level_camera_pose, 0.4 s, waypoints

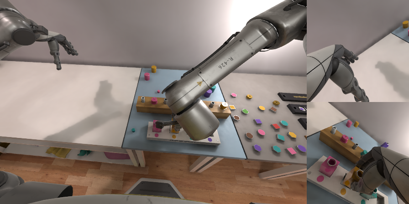R 97 451 258, 0 100 0, 9 0 100, 31, tips 14 25 134, 26 72 136, 7 72 135, -11 47 60. L -396 304 508, 0 100 0, -7 0 -100, 104, tips 9 10 133, 25 -112 135, 6 -113 135, -11 -113 131. Base. Camera 538, 0 77 64, 100 0 0
R524613315500600500509500600031t500500500i500500500m500500500r500500500 L401576377500600500493500400104t500500500i500500500m500500500r500500500 B500500500

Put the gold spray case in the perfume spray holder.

R524615315500600500509500600016t501522494i498490497m500489496
